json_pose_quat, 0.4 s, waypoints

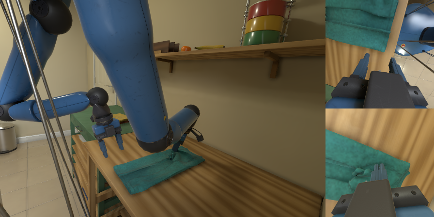R 553 42 40, 3 35 -94, 86 47 20, 2. L 246 103 87, 23 -11 -97, -97 3 -24, 56. Base. Camera 6 -446 397, 65 73 -21, 75 -65 8
{"right": {"position": [0.553, 0.042, 0.040], "rotation": [0.074, -0.487, -0.855, -0.162], "gripper": 0.002}, "left": {"position": [0.246, 0.103, 0.087], "rotation": [0.049, -0.686, 0.716, -0.120], "gripper": 0.056}, "base": [0.000, 0.000, 0.000]}

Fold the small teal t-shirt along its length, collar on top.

{"right": {"position": [0.561, 0.030, 0.068], "rotation": [0.077, -0.450, -0.870, -0.183], "gripper": 0.005}, "left": {"position": [0.247, 0.103, 0.087]}}
